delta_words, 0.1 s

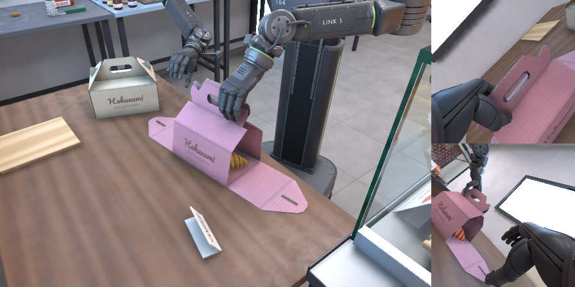R -103 439 914, -22 71 -68, -21 -71 -67, 66, tips 13 0 104, 18 78 105, 3 79 105, -11 79 103, -23 79 90. L 37 390 642, 0 100 0, 82 0 57, 12, tips 13 -28 103, 17 -54 103, 4 -51 105, -11 -52 102, -23 -54 91. Base. Camera 539, -1 60 80, 100 1 0

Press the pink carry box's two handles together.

R right 0 tipaway 0 close 1t500501500i500500500m500500500r500500500l500501499 L right 1 down 8 open 1t500498499i500498500m500499500r500500500l500500500 B500500500
